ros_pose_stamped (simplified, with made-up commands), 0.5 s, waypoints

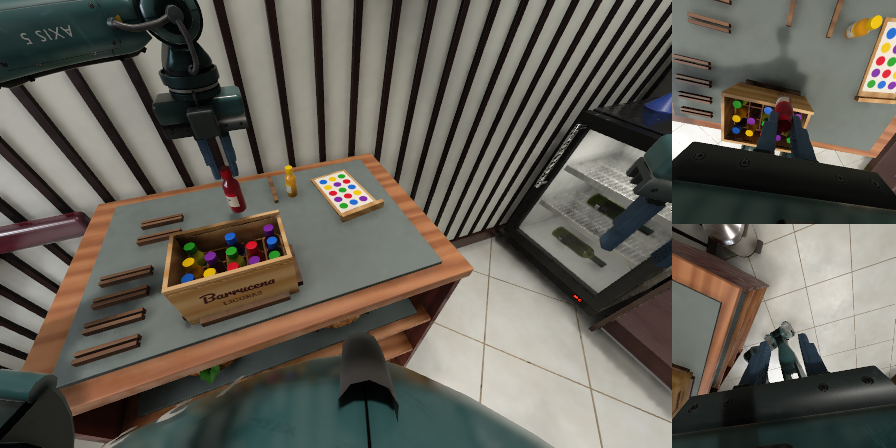R 335 -335 234, 0 0 -100, -43 -90 0, 40. L 465 229 227, 0 0 -100, 42 -91 0, 18. Base. Head 5 45. Camera 110 7 467, 70 6 -71, 9 -100 0
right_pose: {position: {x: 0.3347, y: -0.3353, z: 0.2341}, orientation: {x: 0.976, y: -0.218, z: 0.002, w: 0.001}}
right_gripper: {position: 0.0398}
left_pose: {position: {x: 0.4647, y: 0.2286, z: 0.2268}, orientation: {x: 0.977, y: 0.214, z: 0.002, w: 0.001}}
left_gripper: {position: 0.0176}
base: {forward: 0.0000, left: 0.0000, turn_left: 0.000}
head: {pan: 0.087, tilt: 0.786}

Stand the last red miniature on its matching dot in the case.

right_pose: {position: {x: 0.3349, y: -0.3354, z: 0.2342}, orientation: {x: 0.976, y: -0.218, z: 0.002, w: 0.001}}
left_pose: {position: {x: 0.4006, y: 0.2681, z: 0.2230}, orientation: {x: 0.977, y: 0.214, z: 0.000, w: 0.000}}
left_gripper: {position: 0.0005}
base: {forward: -0.0001, left: 0.0002, turn_left: 0.000}
head: {pan: 0.085, tilt: 0.786}
